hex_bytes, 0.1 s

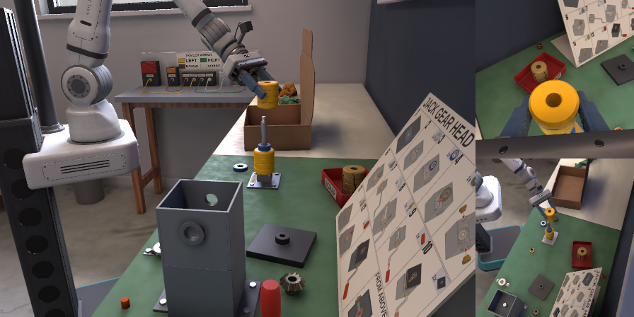R 72 180 980, 59 60 -54, -67 0 -74, 53. Camera 421, -1 34 94, 100 4 0

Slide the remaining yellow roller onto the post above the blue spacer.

7EE8168038008008009B6
